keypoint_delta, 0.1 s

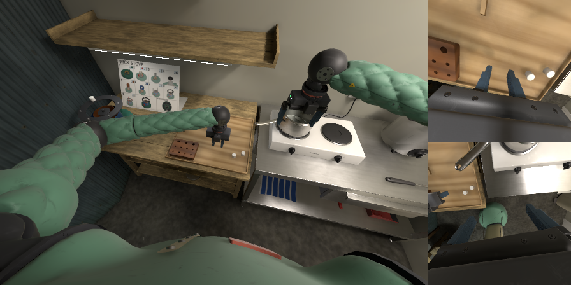R 304 432 423, 0 100 0, 100 0 -9, 110. L 18 681 502, -3 100 2, 98 3 -20, 34. Base. Camera 1556, 0 80 60, 100 0 0

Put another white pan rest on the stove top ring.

R500500500 L546514482505498497505500498 B500500500
